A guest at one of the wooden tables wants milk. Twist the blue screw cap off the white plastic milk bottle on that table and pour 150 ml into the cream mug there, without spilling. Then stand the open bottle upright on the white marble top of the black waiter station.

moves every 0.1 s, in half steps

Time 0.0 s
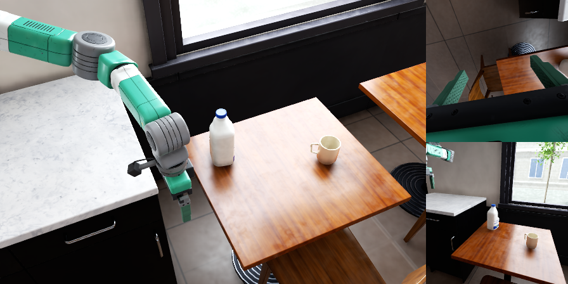C546 R473700395500600500460500591110e420638464

hold
B503500500
B511500500
B522500500
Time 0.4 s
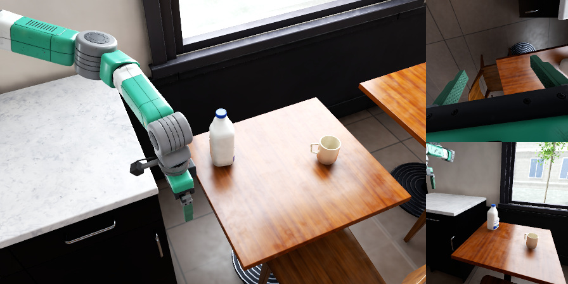C546 R475700396500600500460500591110e422638464

B533499500
B543499500
B551500500
B559500500
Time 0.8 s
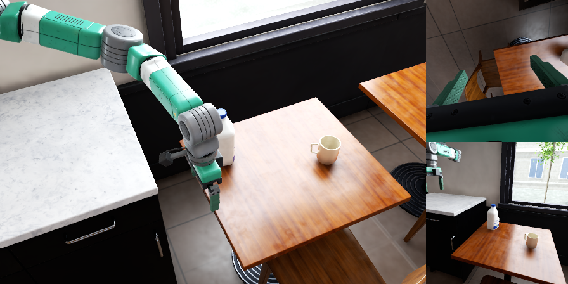C546 R489700402500600500460500591110e437638471

B564499499
B567498499
B569499500
B569500500
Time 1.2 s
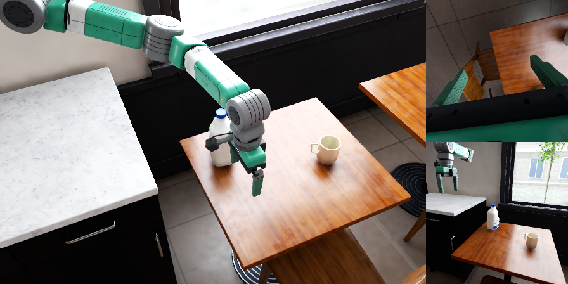C546 R518700414500600500460500592110e463638482

B568499500
B564499500
B558499500
B551499500
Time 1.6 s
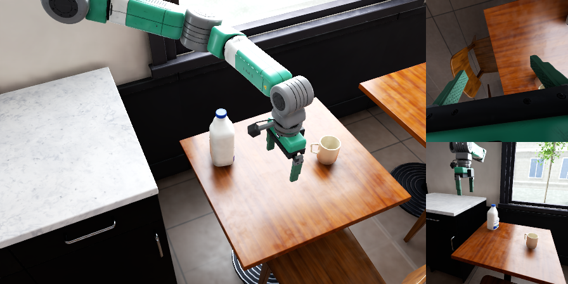C546 R543700424500600500460500592110e488638492

B543500499
B533500500
B523499500
B511500500
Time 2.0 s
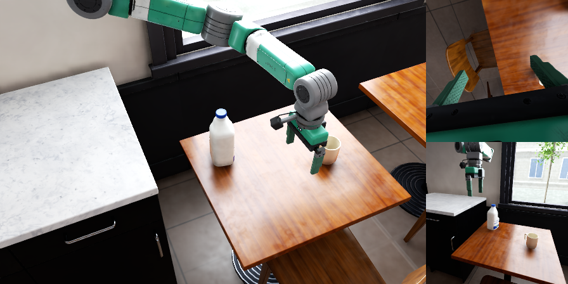C546 R555700429500600500460500592110e502638498

hold
hold
hold
hold
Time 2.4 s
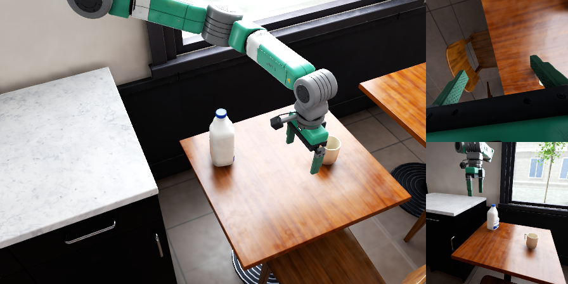C546 R554700429500600500460500592110e502638498

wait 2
R500506500e500506500
R500518500e500518500
R500532500e500532500
R500542500e500542500
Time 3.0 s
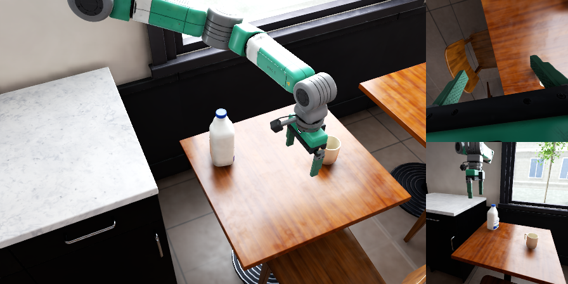C546 R554704430500600500460500592110e502642498

R500550500e499548498
R500554500e499550498
R500552500e500548500
R500550500e500548500
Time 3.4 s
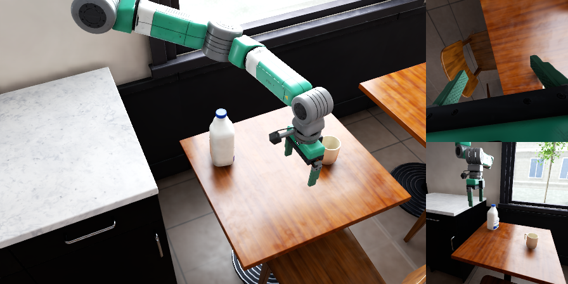C546 R554714429500600500460500592110e502652498

R500546500e500548500
R500546500e500546500
R500546500e500546500
R500544500e500544500
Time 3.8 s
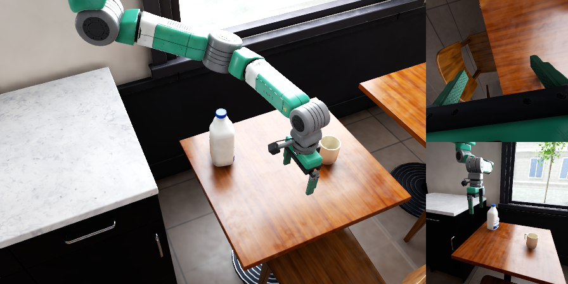C546 R555724430500600500460500592110e502661498

R500544500e500544500
R500542500e500544500
R500542500e500544500
R500542500e500544500
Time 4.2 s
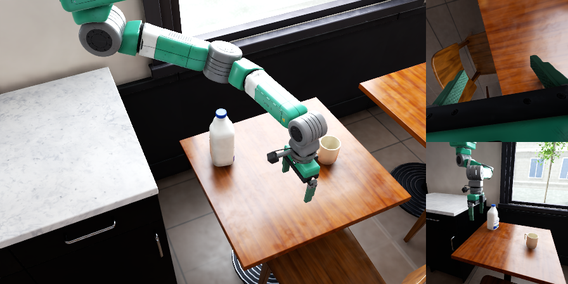C546 R555733430500600500460500592110e502670498

R500542500e501542502
R500544500e501544502
R500544500e501546502
R500536500e501544502
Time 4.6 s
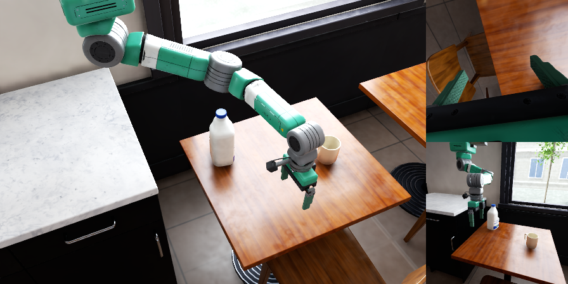C546 R555742429500600500460500592110e502680498

R500524500e501530502
R500510500
hold
hold
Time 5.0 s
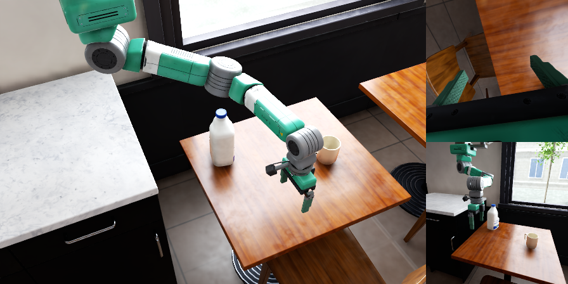C546 R554745430500600500460500592110e502683499

hold
hold
R491496514500504500500
R481492534500510500494
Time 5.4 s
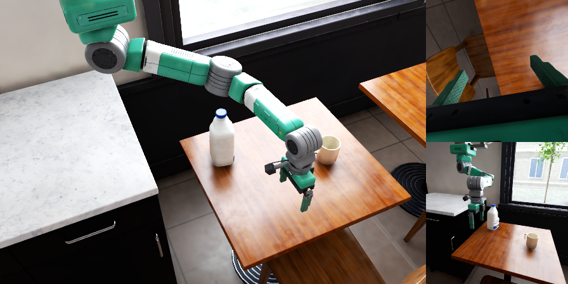C546 R553744431500600500462500592110e502684500

R466484565500518500500
R452478586500526500495e495510611
R442474603501532502500e486506625
R438472611501534502494e477502629
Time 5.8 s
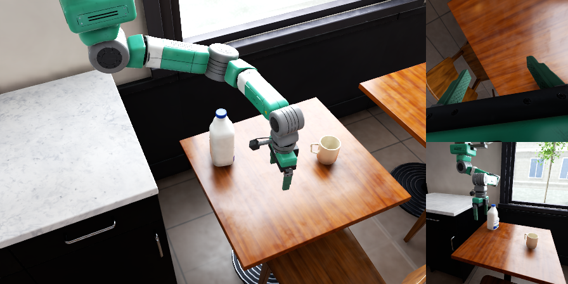C546 R543739449501600500480500598093e501686521

R436470615501536502500e467502627
R437470617501536502495e459502620
R436468615500536503500e451496619
R436470615500534503495e445490613
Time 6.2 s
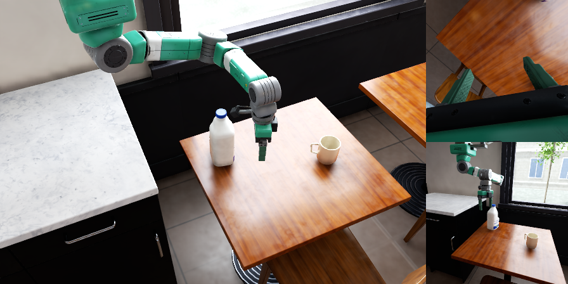C546 R530733472501600499504501600083e493686546

R435468618502536503500e442462613
R434470616502536503496e433450612
R435472618501534502500e420464604
R434480616501534502500e409480595
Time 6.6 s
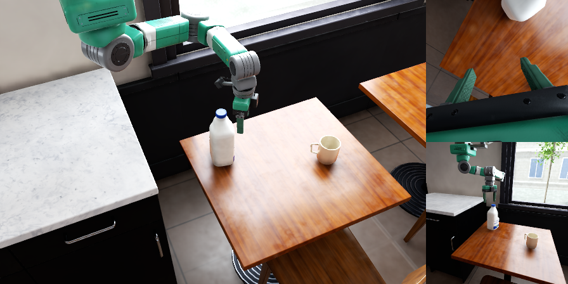C546 R517727495501600499528500596079e478679569

R434490616501532502500e395490590
R436502615501530502500e386494582
R438512611501528502500e381498571
R444518602501524502497
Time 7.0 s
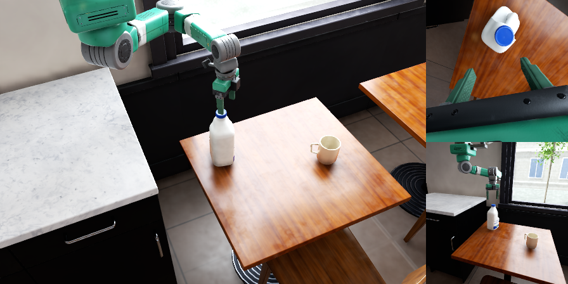C546 R504728518501600499547500588078e455678586

R458516578501518502497
R471510551501512502500
R488504524
R496502511
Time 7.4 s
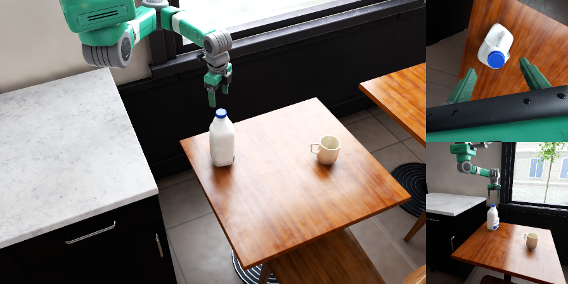C546 R499730527500600500554500584076e441678591

hold
hold
hold
R502510496500508500500
R504522492500518500494
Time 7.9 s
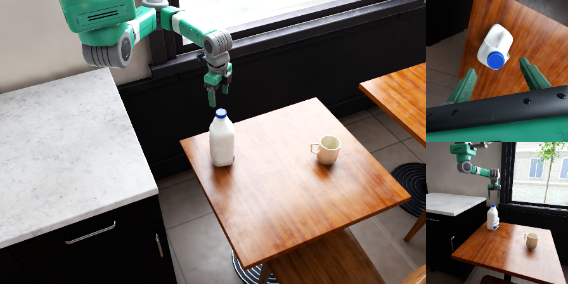C546 R499730527500600500555500583076e441678591

R508538487500526500500
R509546488500532500496
R507552490500526500500
R504552492500518500500
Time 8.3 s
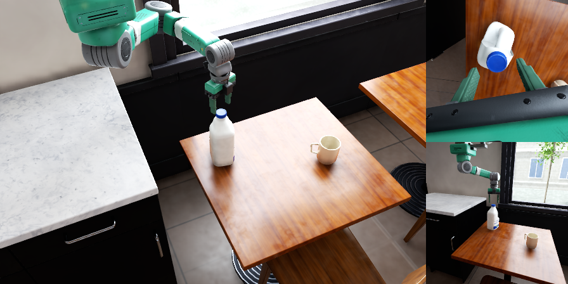C546 R500739525500600500570500571066e443682590

R502544496
R502530499
R500516500
R500506500500500500497
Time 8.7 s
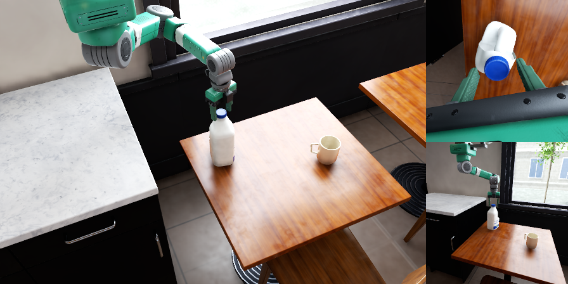C546 R501746524500600500573500569066e443685589

R500500500500500500497
R500500500
hold
hold
hold
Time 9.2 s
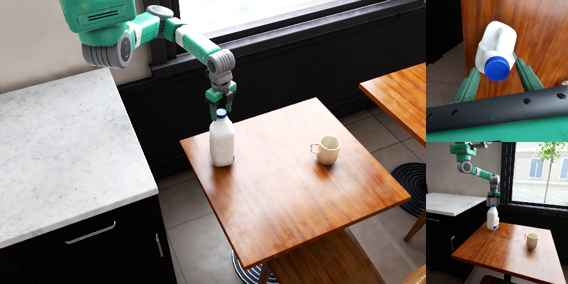C546 R501746524500600500573500569063e443685589

R500500500500500500460
R498500501500500500460
R498500501500500500460
R498500501500500500490
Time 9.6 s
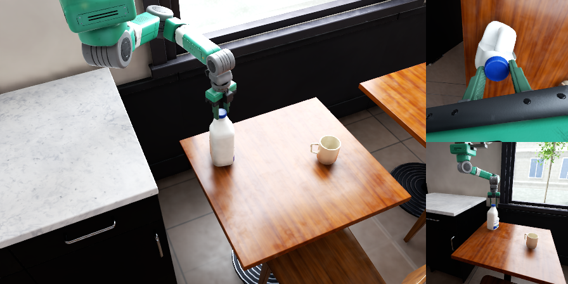C546 R501746524500600500573500569041e443685589

R498500501500500500490
R498500501500500500490
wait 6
R498498501500512500500e502488503
R498496501500530500500
R500494500500556500500
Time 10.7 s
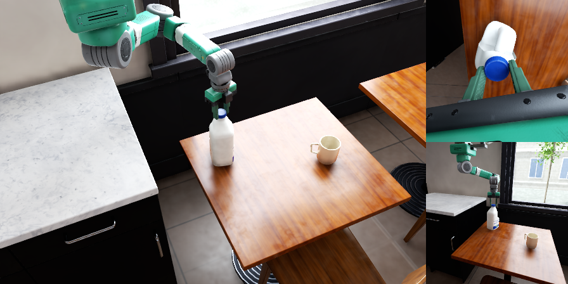C546 R500746524500600500576500565041e443684589

R500494500500580500500
R500494500500594500500
R501494502500600500500e512456506
R503494500500600500500
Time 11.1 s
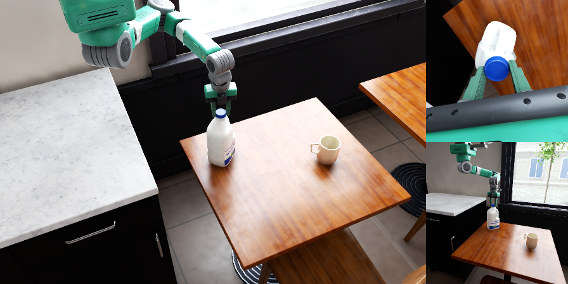C546 R500746524500600500600500504041e445677590

R502494499500600500500
R500494500500600500500
R500494500500600500500
R501494502500600500500
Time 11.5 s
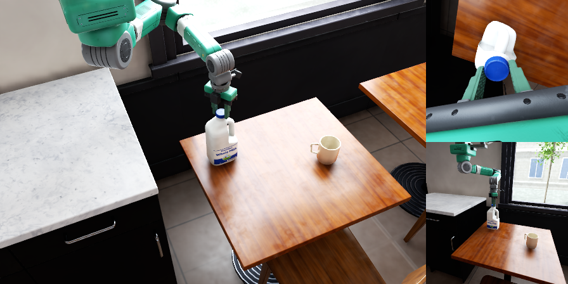C546 R500746524500600500579500439041e447671591

R500494500500600500500e510460500
R500494500500600500500
R500494500500600500500
R502494499500600500500
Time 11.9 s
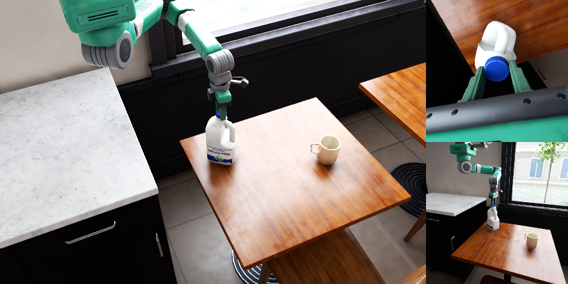C546 R500746524500600500519500402041e449665590

R501494502500600500500
R501494502500590500500
R500494500500570500500
R500494500500546500500
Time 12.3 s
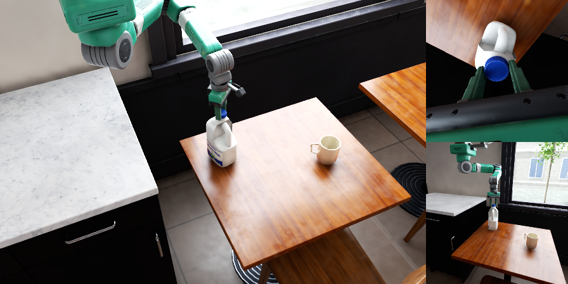C546 R500746524500600500458500409041e451661590

R502494499500522500500
hold
hold
R500506500
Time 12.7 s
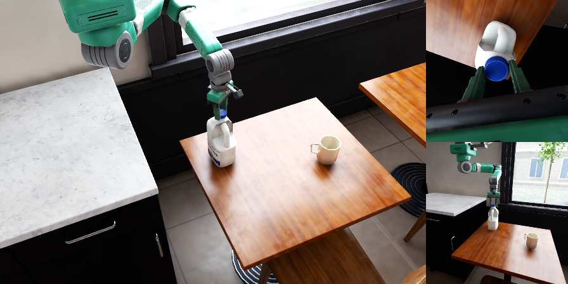C546 R500746524500600500450500414041e451660590

R500516500
R500522500
R499524498500492500500
R499526498500450500500e503522498
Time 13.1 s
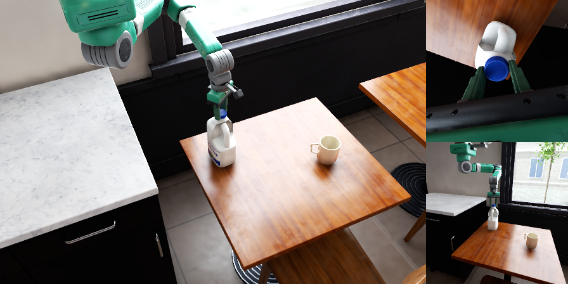C546 R500746524500600500451500413041e451660590

R500526500500412500500e497536500
R500526500500428500500
R500526500500466500500
hold
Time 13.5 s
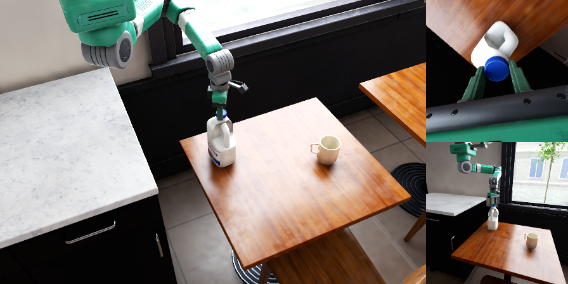C546 R500746524500600500491500400041e450663590

hold
R500524500500454500500
R500524500500410500500
R500522500500388500500
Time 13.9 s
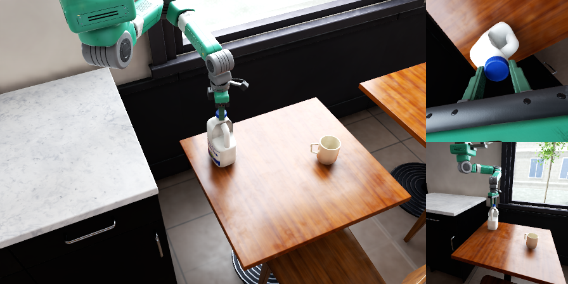C546 R500746524500600500520500402041e449666590

R500518500500386500500e488544501
R500518500500384500500e490546497
R500516500500382500500e487544500
R498514501500384500500
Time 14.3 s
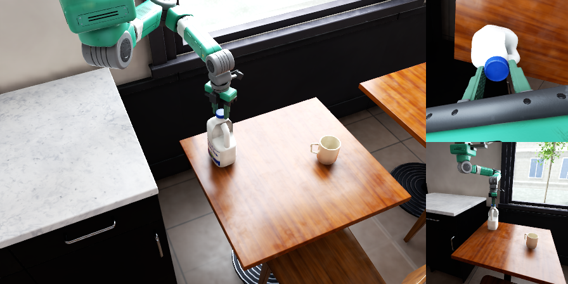C546 R500746524500600500578500438041e447674590

R498512501500384500500
R498512501500384500500
R498510501500384500500
R497508502500384500500
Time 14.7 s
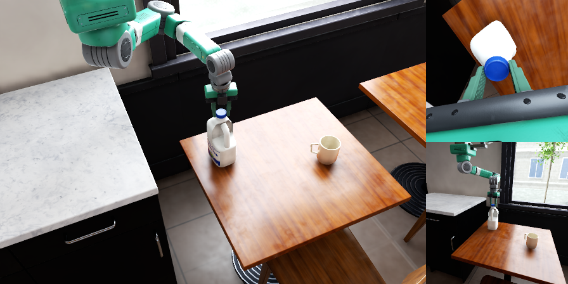C546 R501746524500600500597500523041e444682589

R497506502500384500500e484544492
R497506502500384500500
R497504502500386500500
R496504501500384500500
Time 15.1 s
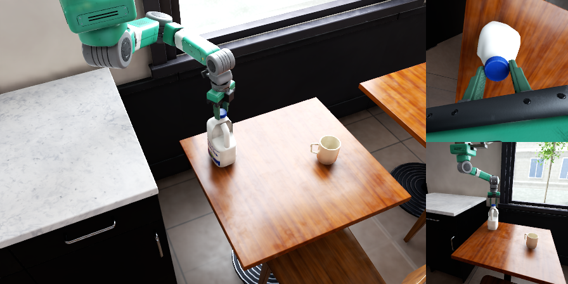C546 R501746524500600500551500586041e441692587

R496502501500384500500e489536488
R496502501500386500500e496510495
R497502502500386500500e498506497
R497502500500386500500e500500500
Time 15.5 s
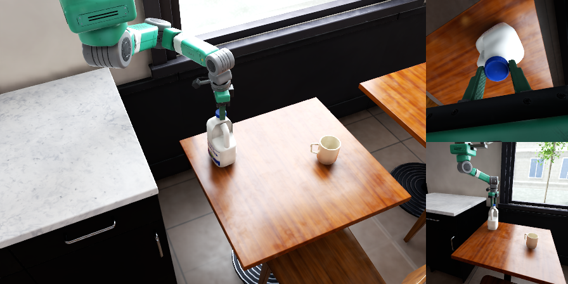C546 R501746524500600500474500596041e440696586

R497502500500384500500e502492503
R497502500500384500500e501494502
R497502500500388500500e500496500
R496500498500388500500e499504498
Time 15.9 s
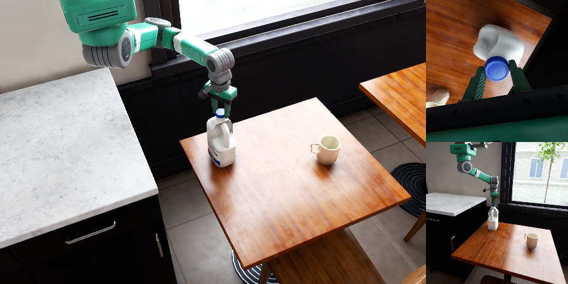C546 R500746524501600500412500547041e440695586

R499498498500394500500e498516494
R498496497498432501500
R499494498498472501500
R499496498
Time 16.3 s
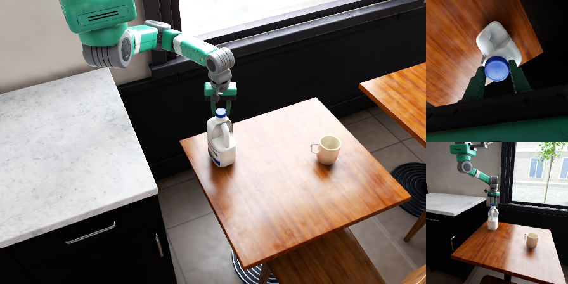C546 R500745524500600500400500499041e440697585

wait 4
R499500498
hold
R498500497
hold
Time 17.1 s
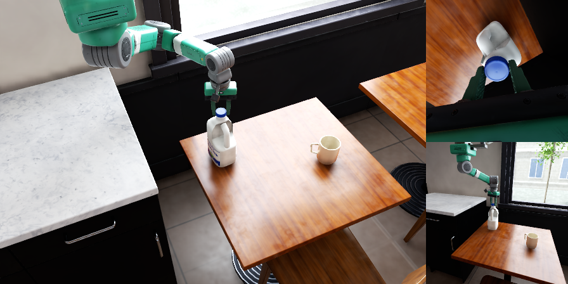C546 R500745524500600500400500499041e440698585

hold
R499500498
hold
R500492500
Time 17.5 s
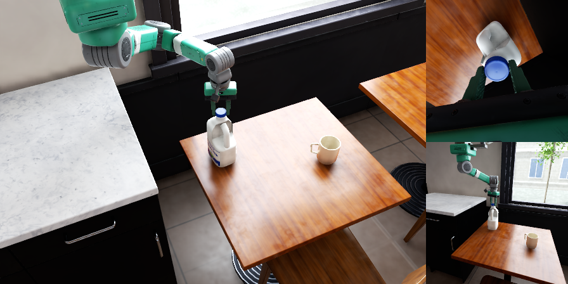C546 R500745524500600500400500499041e440698585

R504484505500498500500
R518480524500496500500
R535484547500494500500e503456518
R555496574500490500500e501446522
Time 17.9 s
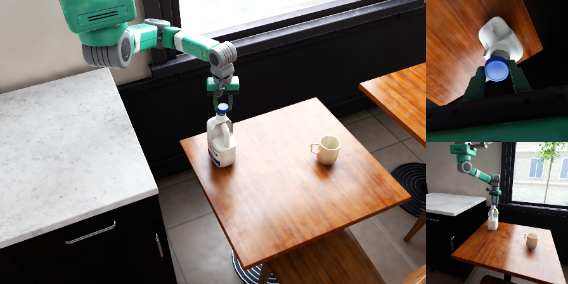C546 R503741528500600500400500496041e440694587

R570506595500486500500e502456516
R574522600500484500500
R572538596502486499500
R563564585502486499500
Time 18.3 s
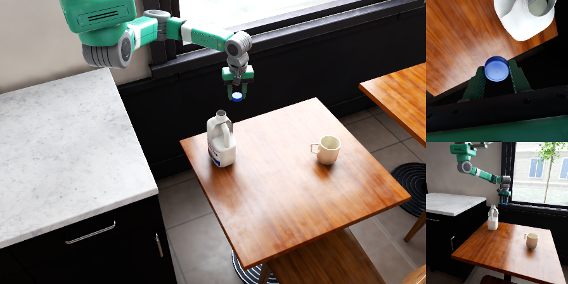C546 R518745548499600499401499486041e442689588

R556584575500486497500
R543598558502486499500
R532604543502486499500
R518608524502486499500
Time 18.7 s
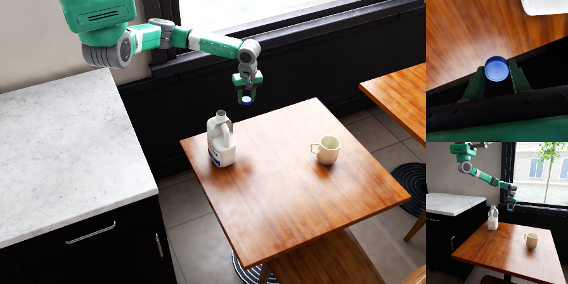C546 R527764561499600499403499476041e444697584

R508612511502488499500
R501612502502488499500e503548470
R499610498502488499500e505546469
R499604498502490499500e505542469
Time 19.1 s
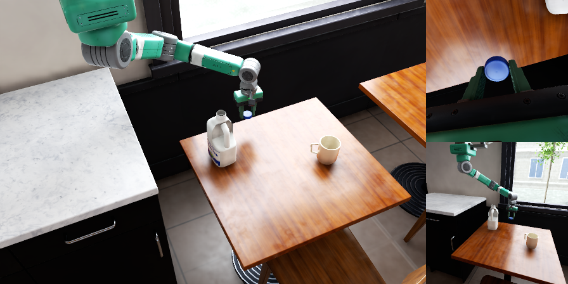C546 R528786563499600500405499468041e446706578

R499596496500492497500e507540470
R500572497500492497500
R499548498
R500524500500498500500
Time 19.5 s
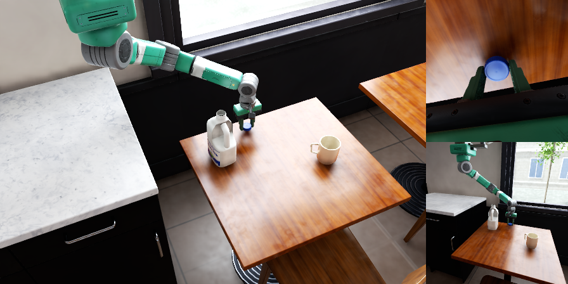C546 R528801562500600500407500463041e447713573

hold
hold
hold
hold
R500506500
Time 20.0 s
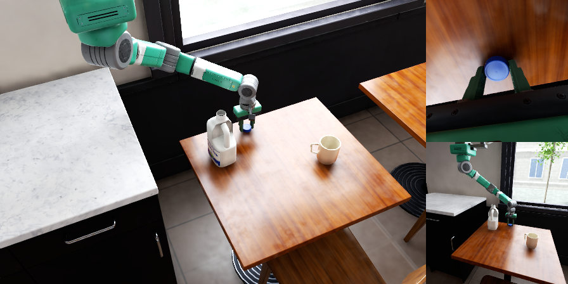C546 R528802562500600500407500463041e447713572

R500510500
R499512498
R500512500
R500512500
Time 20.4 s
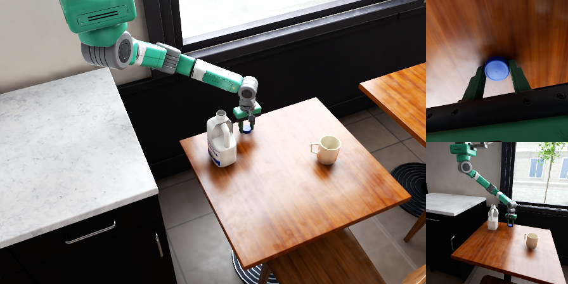C546 R528804562500600500407500463041e448714571

R500500500
hold
hold
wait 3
R500500497500500500528
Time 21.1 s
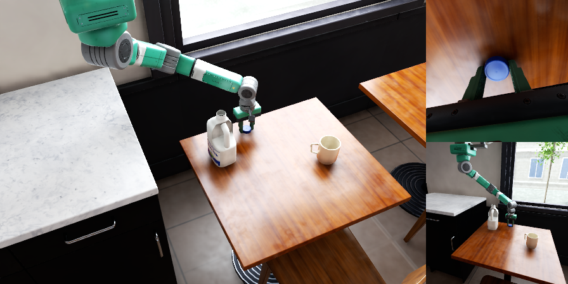C546 R528804562500600500407500463044e448714571

hold
R500498500
R498488501
R498476501
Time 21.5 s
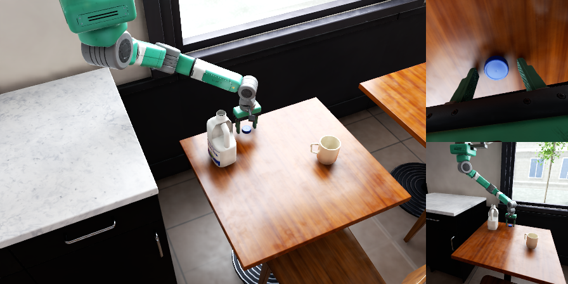C546 R528803562500600500407500463069e447714572

R491456504494498499500
R477440509486498495540
R452430516472496489540e409492538
R429430518458494484529e375500533
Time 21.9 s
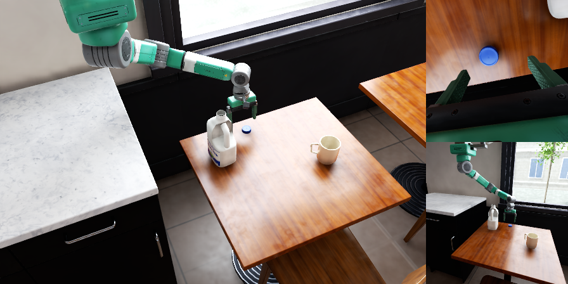C546 R521791564506599487408500461110e437712577

R410438512446494478500e351516514
R400448497439494475500e345532486
R400460470437494472500e353546457
R409470445436494470500e374556434
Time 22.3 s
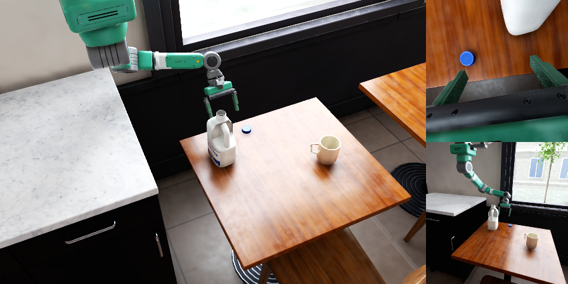C546 R502780561524583450410500457110e407718575

R424482422435496469500e399562418
R443492413439496471500
R463496420451498477500
R476498438464498485500
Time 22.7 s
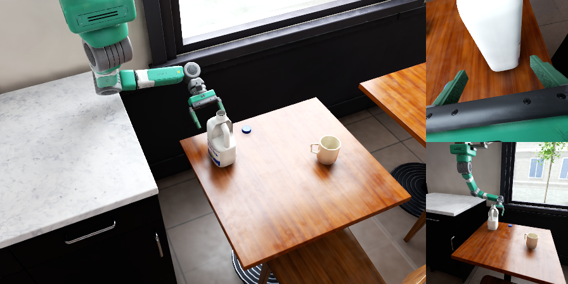C546 R492779547538556426411500454110e391729558

R488500467478500491500
hold
R502500499
hold
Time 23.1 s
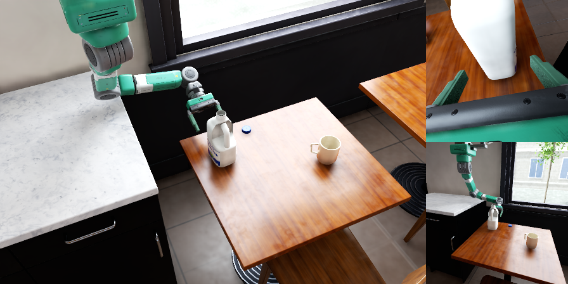C546 R490779543541547422411500454110e389732554

hold
Re495486516
Re491464544
Re492446563
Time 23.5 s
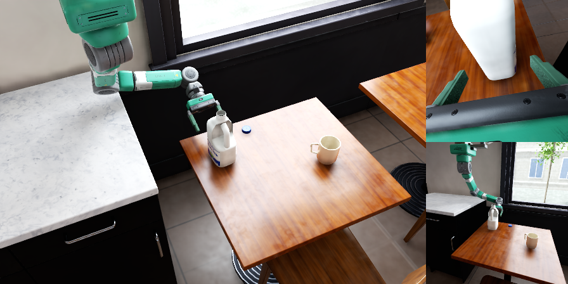C546 R490779542540547422411500454110e389729558

Re496438568
Re503438565
Re509438563
Re513442555
